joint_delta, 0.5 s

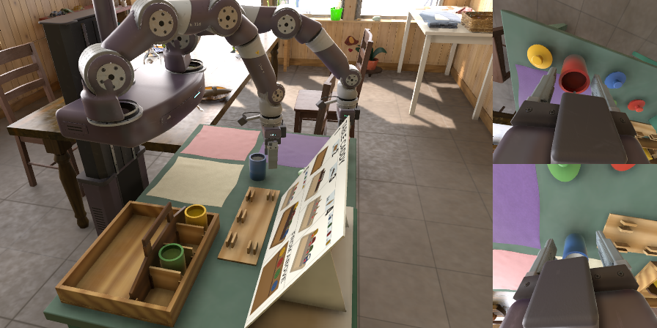R joints -47 53 27 74 -1 26 25, 364 136 927, 1 0 -100, 39 -92 0, 79. L joints 17 74 8 54 0 43 -5, 568 345 924, 1 0 -100, 21 -98 1, 69. Torso joints 864. Base. Camera 634 -872 1538, -28 81 -52, 95 32 -2

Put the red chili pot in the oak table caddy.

R469451539566499445533500 L500501499499500502500496 B500500500
